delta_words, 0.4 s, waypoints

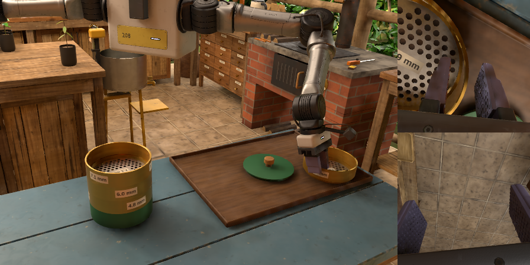R -698 328 1147, 0 100 -2, -76 2 65, 94. L 360 539 929, 24 94 -25, -72 0 -70, 30. Base. Camera 589, 2 43 90, 100 -4 0

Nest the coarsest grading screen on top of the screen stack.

R right 0 L down 8 tipaway 0 close 30 B500500500
